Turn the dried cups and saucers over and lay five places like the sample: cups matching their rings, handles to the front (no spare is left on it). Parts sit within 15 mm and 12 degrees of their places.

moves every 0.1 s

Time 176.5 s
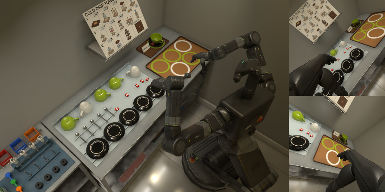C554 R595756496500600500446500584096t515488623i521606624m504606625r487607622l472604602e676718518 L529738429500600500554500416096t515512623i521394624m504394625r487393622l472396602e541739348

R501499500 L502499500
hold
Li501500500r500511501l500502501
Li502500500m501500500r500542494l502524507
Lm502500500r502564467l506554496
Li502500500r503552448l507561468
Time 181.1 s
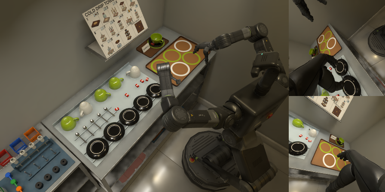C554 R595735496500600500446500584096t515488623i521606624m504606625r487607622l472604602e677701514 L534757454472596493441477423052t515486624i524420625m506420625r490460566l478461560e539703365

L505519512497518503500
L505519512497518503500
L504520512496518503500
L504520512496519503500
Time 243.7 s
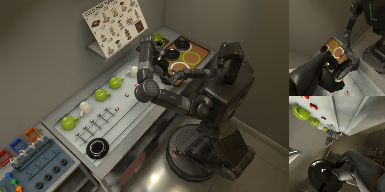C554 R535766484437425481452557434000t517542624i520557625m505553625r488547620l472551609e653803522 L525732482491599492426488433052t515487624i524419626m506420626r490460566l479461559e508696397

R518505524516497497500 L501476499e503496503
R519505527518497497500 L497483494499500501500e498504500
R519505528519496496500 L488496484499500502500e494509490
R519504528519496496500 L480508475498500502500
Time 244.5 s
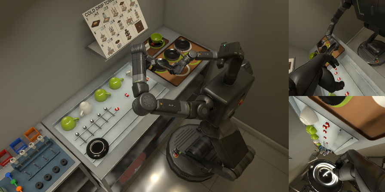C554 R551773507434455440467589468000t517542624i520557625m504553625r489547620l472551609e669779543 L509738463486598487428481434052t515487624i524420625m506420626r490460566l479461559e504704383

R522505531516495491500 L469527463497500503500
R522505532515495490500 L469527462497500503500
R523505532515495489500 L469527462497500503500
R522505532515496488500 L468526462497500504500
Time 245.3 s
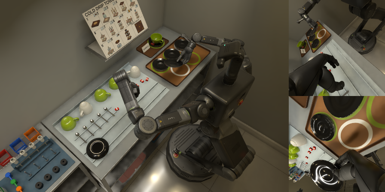C554 R569781534438508422501600509000t517541624i520557625m504553625r489547620l472551609e676760550 L482762430478595479430470436052t515487624i524420625m506420626r490460566l479461559e506722361

R521506531515495488500 L468527462497500504500
R521506532514495489500 L468527462497500504500
R522506531514495489500t499530484e497484504 L469526462497500503500
R522506530515495488500 L469526463498499503500
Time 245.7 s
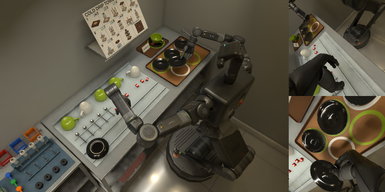C554 R578785547447535423516594531000t516541624i520556625m504553625r489547620l472551609e675753551 L468774414474594476431465437052t515487624i524420625m506420626r490460566l479461559e508729354

R522506530515495488500 L468527463498499504500
R520506529514495488500 L468527462497500504500
R516505523511496491500 L469526463497500503500
R511503515508498494500 L468527462497500503500
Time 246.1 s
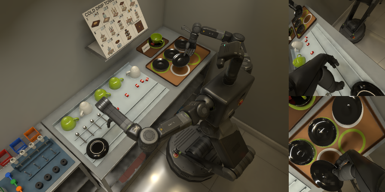C554 R586789559459556428527583549000t516541624i520556625m504553625r489547620l472551609e673749552 L454786397471591472433460437052t515487624i524420625m506420626r490460566l479461559e509733351

R506501507504499497500 L468527463497500504500
L470526464497500504500
L477519472498500503500
L485512481
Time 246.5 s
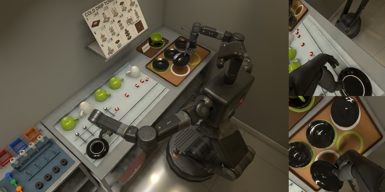C554 R587789560460559430529581551000t516541624i520556625m504553625r489547620l472551609e673748552 L442796383467589469435455439052t515487624i524420625m506420626r490460566l479461559e508733353

L493504491
hold
L501498500499500501500
hold
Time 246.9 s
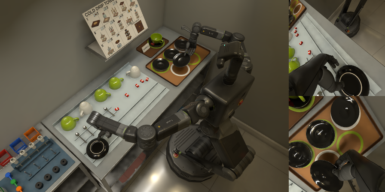C554 R587789560460559429529581551000t516541624i520556625m504553625r489547620l472551609e673748552 L441797382466589468435454439052t515487624i524420625m506420626r490460566l479461559e507733354

hold
Rt498530484
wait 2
L502498501
hold
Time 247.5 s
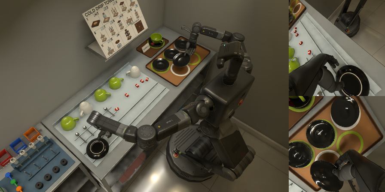C554 R587789560460559429529581551000t516541624i520556625m504553625r489547620l472551609e673748552 L441797382466589468435454439052t515487624i524420625m506420626r490460566l479461559e507733354

hold
hold
R502513500502500499500t498528486m500493497r499500500 L501510500e500497503
R503527500504500498500t497527487i500479490 L501522500501500500500e497496506
R503533499505500497500t497526488i500480491m500494497 L500528499e496497508
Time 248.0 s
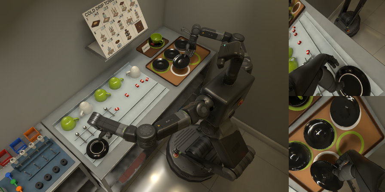C554 R587795560461561431530579554000t516540624i520556625m504553625r488547620l472551609e673750552 L441802382467589469435454439052t515487624i524420625m506420626r490460566l479461559e507732355

R503529499505500497500t498526488 L499526499e495499509
R503525499506500497500i500482492 L497519496e495500509
R502520499506500497500 L495510495t500498500i500502501m500502500e495498510
R501516499506500497500t498526488i499484493 L496505496500500501500t500495499m500503499e497497507
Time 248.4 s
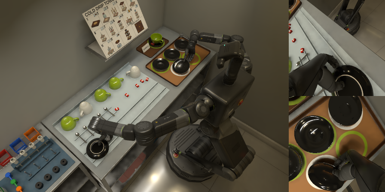C554 R588807560464569437534573560000t515540624i523554625m504553625r487549621l472551609e673753552 L440811381467589469435454439051t515487624i524420625m506420626r490460566l479461559e505731359

R500512499506500497500i497486494m501494497r501497499 L499503498498500502500t501489499i500505500m500505499r500499498l500500498e499498503
R500511498506500497500 L501503498497500503500t501480497i499509499m500509498r500500497l501500497e501499498
R500511498505500497500t499519492i499488495m501495498 L501503498496500504500t502477496i499510498m500509498r500500497
R500506499503500498500t499506498i500495498m500498499r500498499 L501503498496500504500t502470493i499512498m500512497r500500497l501499497
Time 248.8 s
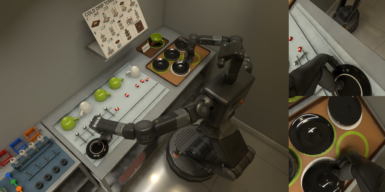C554 R588812560467575442536566566000t515541624i522556625m504554626r487551622l472551609e671754552 L439811381462586465438448441044t515484624i523426625m506425625r490460563l479461557e505730359

Rt500499500i500500499m499500499r500500499l500501500 L501503498495500505500t502475494i499509498m500510497r500500497
R501498500t500498500i500500499m499500499r500500499l500502500 L502502499495500506500t502476495l500499498
R501497501t500497500i500501499m500501499r500501499l500503500 L502502500495500506500t503477495i499509498r500500497l500500498
R502497502t500497500i500501500m500502500r500502499l500503500 L501502499497500503500t503474494i499513498m500511497l500500498
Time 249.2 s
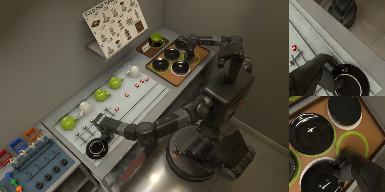C554 R588812560468576443536565566004t515538624i522558625m503556626r486552622l472552609e671754552 L439811380454579458443438446034t514478623i523428624m506428624r490460560l479460554e506730357

R503497504t500494500i500505500m500507499r500507500l500505500 Lt503475493i499514497m500512497r500499497l500499498
R505497506t500491500i500509500m500509499r501508500l500512500 Lt503475493i499514497m500513497
R506497507t500493500i499510500r501509500 L500502497500500499500l500499499
R508496510i498507500m501503500r501507500l500509500 Lm499511496r500499499l500499499
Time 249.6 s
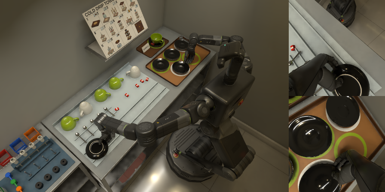C554 R590812562468576443537565566020t515530624i522566625m503564625r487560621l472563609e672753552 L438811380454578457444437447032t515477624i523429625m507431625r490459557l478459552e506730357

R510491512i499500500
R510479512498500501500i500496500
R508468510495500503500t500496500i500499500m500504500r500505500l500505500 Lt504474492r500499499
R501467501492502504500t500495500i500503500m500505500r500506500l500506500
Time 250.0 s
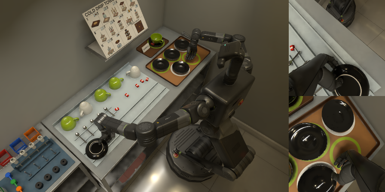C554 R593804567466573441535568564022t515528624i521566625m504566625r488566621l472568609e675750552 L438811380453577457444437447032t514477624i523430625m506431624r490458557l478458551e506730357

R494472491489503505500
R486480480486504506500r500502500
R481485472483505507500 L501500499
R478489467482505508500 L501495498
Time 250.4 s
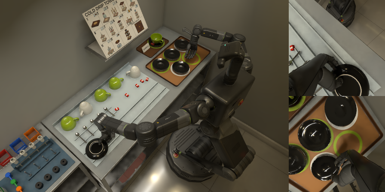C554 R588794559457557430533582547030t515524624i521570625m504570625r488571621l472573609e674750552 L438811380453577457444436447031t514477624i523430625m506431624r490457556l478458551e506729357

R478489467482505508500 L500489497
R479490467482505508500 L500485497
R479489468482505508500 L500483498t504474493i499515497m500511497
R479489467482505509500e497509499 L500479498
